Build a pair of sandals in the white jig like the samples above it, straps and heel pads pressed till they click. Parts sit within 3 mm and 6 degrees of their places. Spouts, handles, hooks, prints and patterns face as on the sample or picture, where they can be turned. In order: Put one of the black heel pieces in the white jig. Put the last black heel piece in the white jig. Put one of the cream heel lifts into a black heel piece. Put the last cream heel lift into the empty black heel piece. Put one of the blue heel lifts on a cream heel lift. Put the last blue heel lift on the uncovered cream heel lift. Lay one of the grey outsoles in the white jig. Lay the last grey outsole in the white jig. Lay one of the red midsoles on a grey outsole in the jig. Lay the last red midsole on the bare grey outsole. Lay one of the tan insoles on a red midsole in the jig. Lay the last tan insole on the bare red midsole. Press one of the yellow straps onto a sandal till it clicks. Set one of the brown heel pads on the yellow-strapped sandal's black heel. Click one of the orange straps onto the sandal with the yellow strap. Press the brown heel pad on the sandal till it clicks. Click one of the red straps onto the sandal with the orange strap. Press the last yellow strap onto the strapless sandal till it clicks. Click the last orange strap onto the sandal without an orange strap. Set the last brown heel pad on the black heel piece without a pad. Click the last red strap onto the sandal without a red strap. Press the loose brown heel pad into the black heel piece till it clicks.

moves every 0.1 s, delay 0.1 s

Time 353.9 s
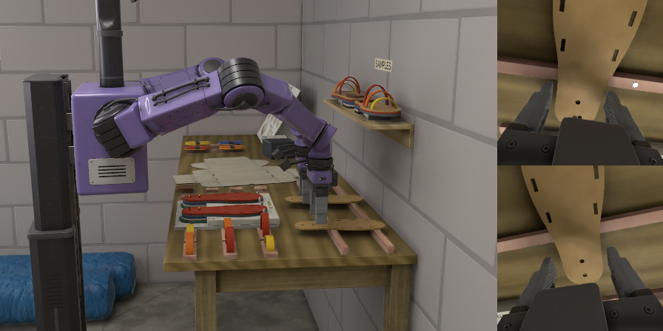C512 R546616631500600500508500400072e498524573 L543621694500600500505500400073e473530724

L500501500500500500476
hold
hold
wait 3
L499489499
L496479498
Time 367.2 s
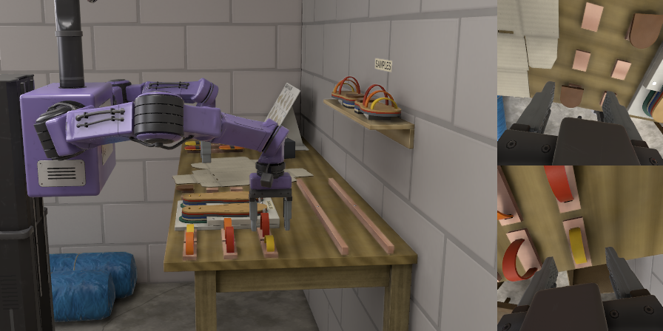C512 R514612598500600500600500508068e460536537 L464599737500600500514500401068e388548771

hold
hold
hold
hold
R499504500500500500462 L486515500500500500492e488544498
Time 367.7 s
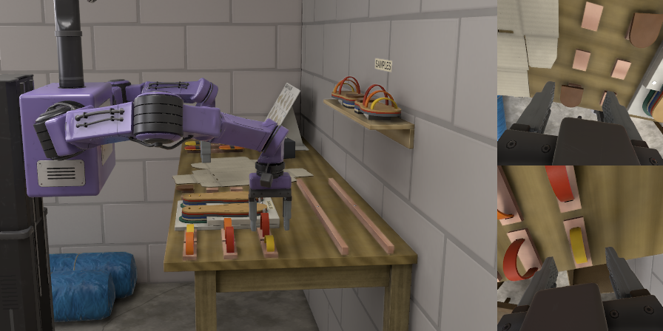C512 R514612598500600500600500508068e460536537 L464599737500600500514500401068e388548771

R499508501 L473531500e474570493
R498509501 L460546501e459581486
L454552504e447571478
L460543504e453551478
L473527502
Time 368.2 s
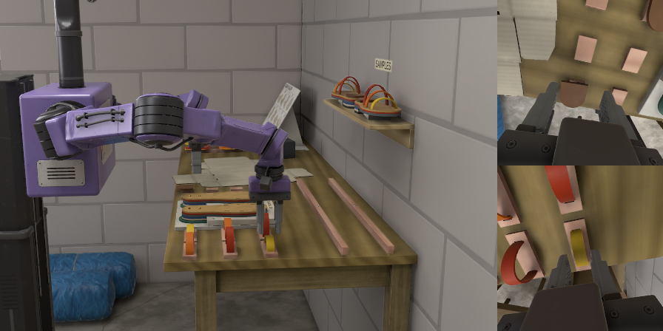C512 R514614598500600500600500508030e460537537 L455611737500600499513499401060e378570768

hold
hold
hold
hold
R500507500
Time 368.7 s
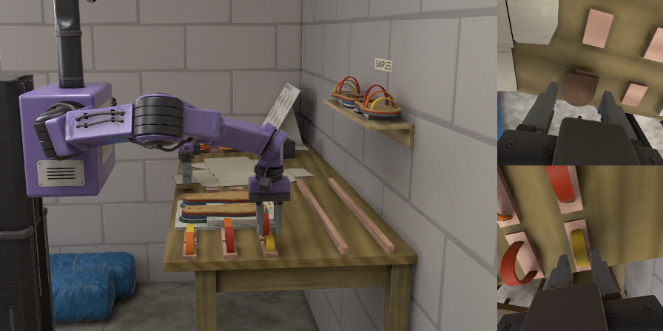C512 R514615598500600500600500508030e460537537 L449617737500600500514500401060e370577764

R500514500500499500500
R500518500
R501515501
R501510500500499500500
R500505501
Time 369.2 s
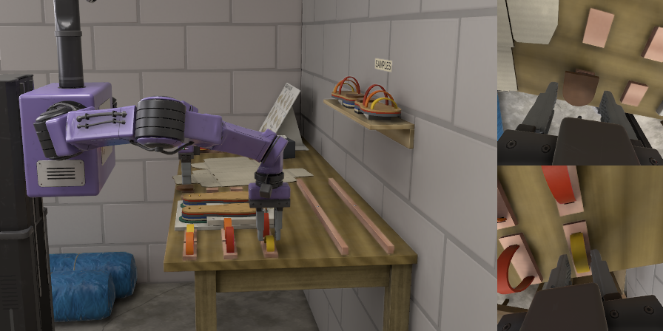C512 R514619598500600500600500508030e461539537 L448617737500600500514500401060e370577764

hold
hold
hold
R500500500500500500470
hold
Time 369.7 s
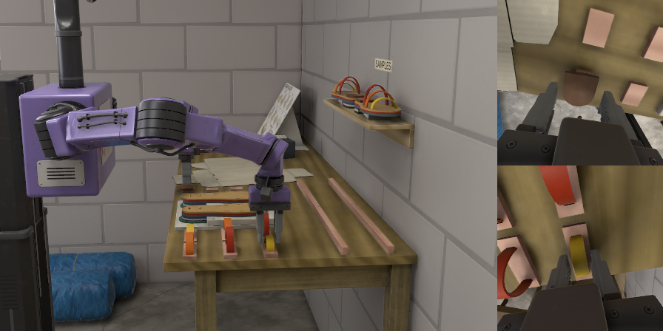C512 R514620598500600500600500509030e461540538 L448617737500600500514500401060e370577764

hold
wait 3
R500494500
R500486500
R500476500
R499468502
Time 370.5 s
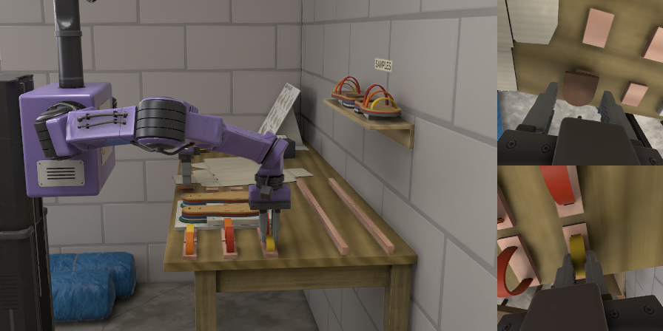C512 R514619598500600500600500509017e461539537 L449617737500600500514500401060e370577764

R498459511e499484504
R497454524e503481512
R495463543e511482526
R493476558e517485538
R491491569e521490548
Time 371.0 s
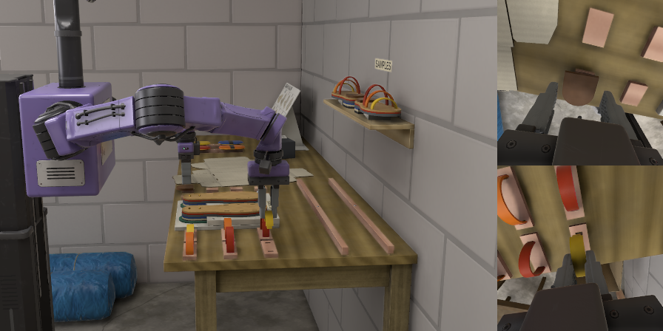C512 R513604604500600500600500509017e461532540 L448617737500600500514500401060e370577764

R491498574e521494553
R491501575500500500500e520497557
R491502575e517500559 L500500500
R491503575e513502560
R490503575e510504564
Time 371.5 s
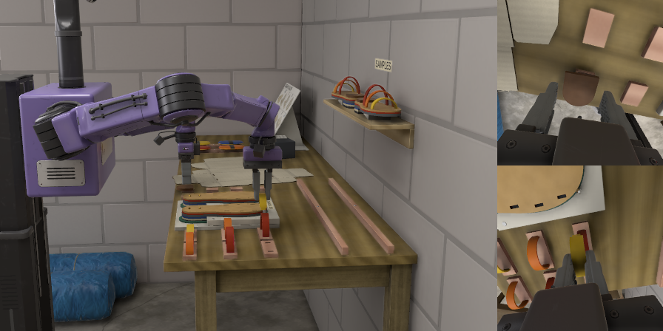C512 R509602631500600499600500509017e468529561 L448617737500600500514500401060e370577764

R490503576e505505565
R491503576e501509567
R490503576e497513569
R491503575e492516571
R491503575e486520574
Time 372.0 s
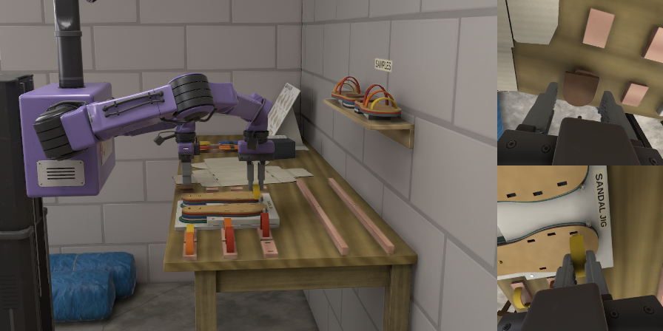C512 R505603660500600499600501509017e470532586 L449617737500600500514500401060e370577764

R491506572
R492511559
R495516543
R497514524
hold
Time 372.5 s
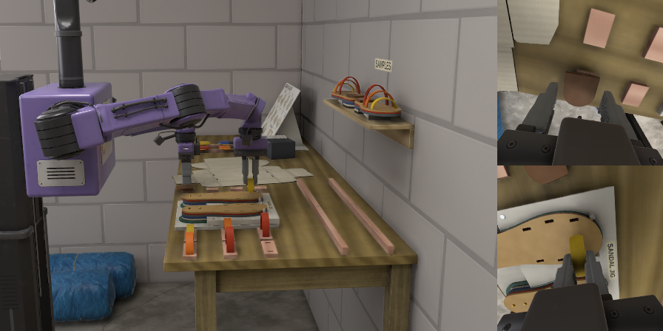C512 R501606686499600499600501509017e463540613 L448617737500600500514500401060e370577764

hold
hold
hold
R500503500 L500507500
R500506500500499500500 L501514500
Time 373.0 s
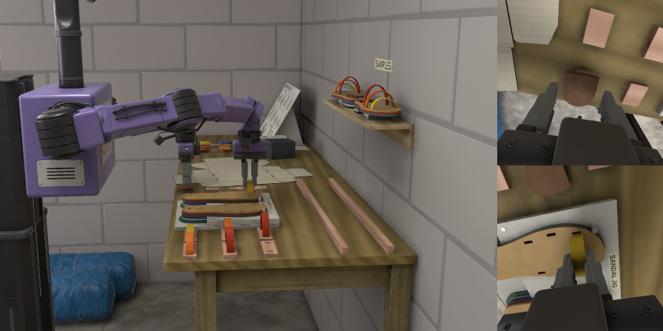C512 R501608689500600500600500509017e461543616 L448617737500600500514500401060e370577764

R500509500 L501517500
R500510500 L501514500
R500509500 L500509500
R500507500 L500505500
hold
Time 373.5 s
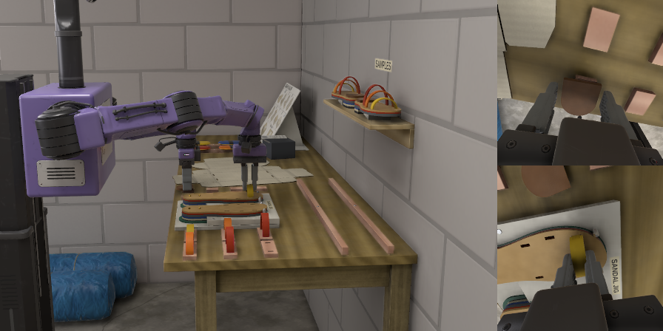C512 R501612689500600500600500510017e461544616 L449623737500600500514500401060e370579763

hold
hold
L500500500500500500476
hold
hold
hold
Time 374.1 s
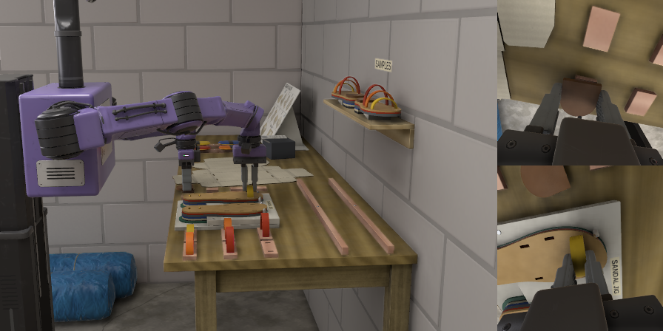C512 R501612689500600500600500510017e461544616 L449623737500600500514500401049e370580763

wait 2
L500494500
R500503499 L500488500e503496502
R500511499 L501488500
R500518499
R500520499 L501497500
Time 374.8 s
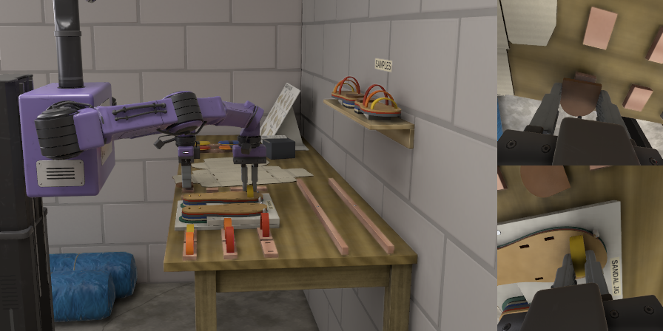C512 R501612689500600500600500510017e461544616 L448620737500600500514500401050e370579763

hold
hold
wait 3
L504501501
L505501502
L505502502
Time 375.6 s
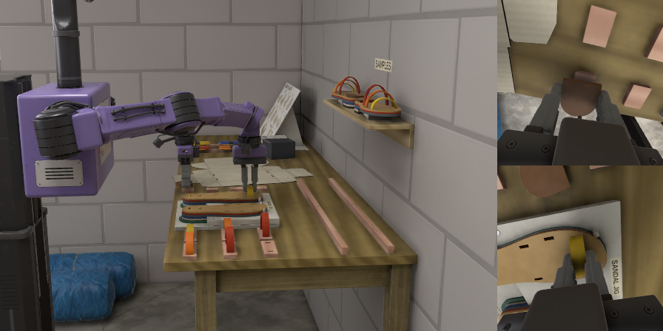C512 R501612689500600501600499510017e461545617 L448619737501600500514500401050e370578764

hold
hold
hold
R500510500
R500503500
R500501500
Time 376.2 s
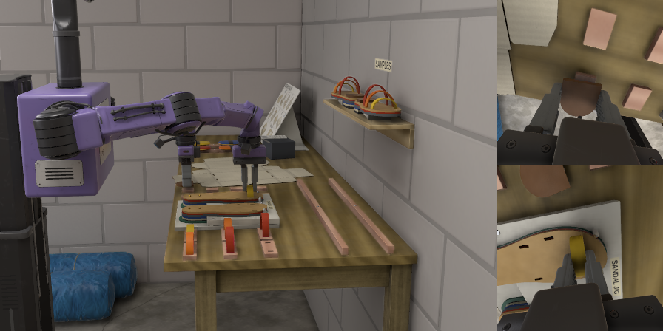C512 R501612689501600501600499510017e461545617 L449620737501600500514500401050e371578764

R500500500499500501510 L502500500
R500500500499500500507
R500500500500500500500
R500499499500500500500
R500498499
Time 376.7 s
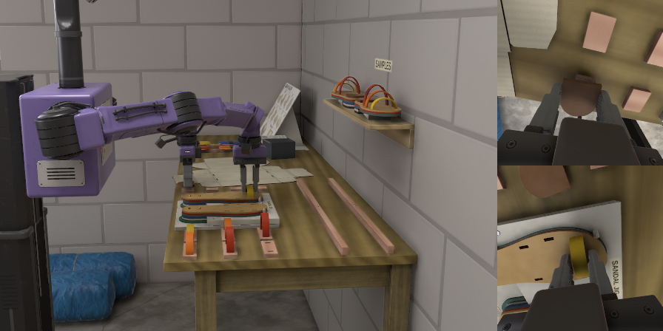C512 R501612689500600500600500510024e460544617 L449620737500600500514500401050e371578764

R500493499
R499486499 L500499499
R497481494e506489488 L501493494
R494480485 L503486485
R488485467 L508483467
